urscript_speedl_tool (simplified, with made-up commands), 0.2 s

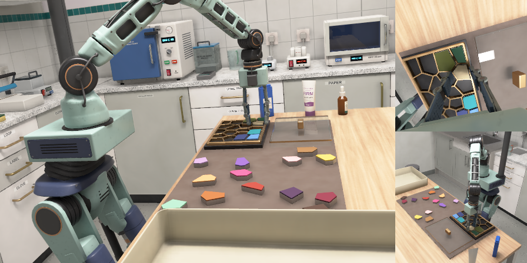R 168 389 1452, 1 100 0, 97 0 -24, 49. Base. Camera 447, -3 27 96, 99 12 0

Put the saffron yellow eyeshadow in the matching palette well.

speedl(in_tool([-0.007, 0.007, -0.055, 0.00, 0.00, 0.00]), a=5)
rq_move(164)
set_base([0.000, 0.000, 0.00])
